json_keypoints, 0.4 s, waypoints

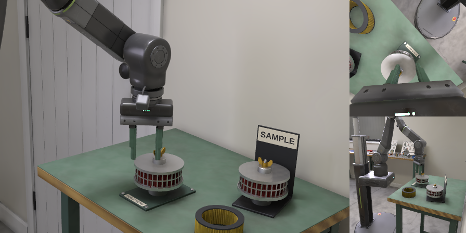R 471 -161 109, 0 0 -100, -58 81 0, 42. Base. Camera -449 -836 577, 79 52 -32, 56 -83 4
{"arm": {"points": [471.0, -160.8, 228.5, 489.3, -186.0, 108.5, 453.2, -135.5, 108.5]}, "base": [0.0, 0.0, 0.000]}

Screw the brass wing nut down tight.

{"arm": {"points": [485.8, -140.8, 228.9, 510.2, -159.7, 108.9, 461.5, -122.0, 108.8]}}
